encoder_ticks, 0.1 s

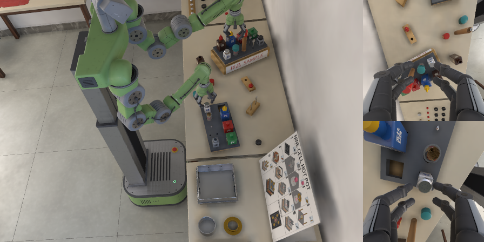R joints -39 -9 52 66 126 140 -38, 405 65 85, 0 0 -100, -92 -39 0, 40, tips 18 -28 146, 18 28 146, -18 27 146, -18 -27 146. L joints 15 29 76 10 65 -154 44, 592 337 311, 0 0 -100, -99 11 0, 42, tips 18 29 147, 18 -29 147, -18 -29 147, -18 29 147. Torso joints 749. Base. Camera 424 -1126 1612, -9 57 -82, 99 -1 -11
1604,1942,2641,2804,3481,3640,1615,40,18,-28,146,18,28,146,-18,27,146,-18,-27,146,2221,2382,2909,2165,2791,295,2549,42,18,29,147,18,-29,147,-18,-29,147,-18,29,147,749,0,0,2048

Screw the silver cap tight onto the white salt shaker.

1605,1895,2707,2772,3499,3618,1305,41,18,-28,146,18,28,146,-18,27,146,-18,-27,146,2221,2382,2908,2165,2791,295,2549,42,18,29,147,18,-30,147,-18,-28,147,-18,28,147,749,0,0,2048
